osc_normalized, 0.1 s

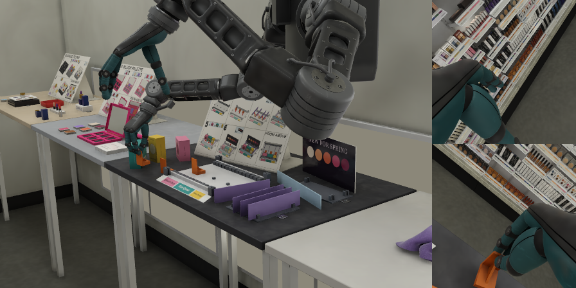R 513 -531 89, 1 1 -100, 82 58 1, 0, tips 15 39 124, 24 52 126, 6 54 125, -10 41 61. L 460 301 433, 0 0 -100, -100 0 0, 96, tips 15 12 123, 21 -106 124, 4 -106 125, -12 -107 122. Base. Camera 398 1477 617, -8 -97 -25, -100 9 -4

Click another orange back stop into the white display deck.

[-0.058, 0.045, 0.106, 0.000, 0.000, 0.000, 1.00, 0.000, 0.000, 0.000, 0.000, 0.000, 0.000, 0.000, 0.000, 0.000, 0.000, 0.000, 0.000, 0.000, 0.000, 0.000, 0.000, 0.000, 0.000, -1.00, 0.000, 0.000, 0.000, 0.000, 0.000, 0.000, 0.000, 0.000, 0.000, 0.000, 0.000, 0.000, 0.000, 0.000, 0.000]
